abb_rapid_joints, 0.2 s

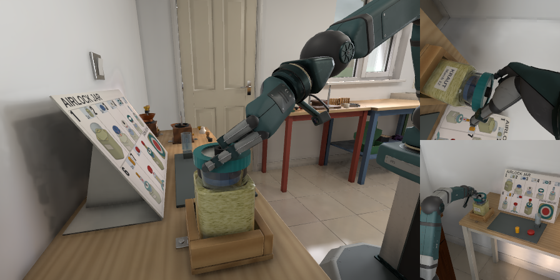R joints -15 29 86 5 -64, 763 162 160, 67 -38 -64, 49 87 0, 72, tips 16 -12 123, 15 105 124, 6 43 74. Torso joints 471. Camera 827 453 267, -15 -95 -28, -99 17 -4
MoveAbsJ [-14.9,29.3,86.3,5.0,-63.6], vmax, fine, tool0;
g_MoveTo 71.6;
Set_thumb [15.6,-12.3,123.0];
Set_index [15.3,105.4,123.8];
Set_middle [6.4,43.2,73.9];
Set_torso [471.2];

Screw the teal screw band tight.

MoveAbsJ [-14.8,29.2,86.6,4.3,-64.1], vmax, fine, tool0;
g_MoveTo 71.4;
Set_thumb [15.5,-11.7,123.7];
Set_index [15.3,105.0,123.6];
Set_middle [6.4,43.2,74.0];
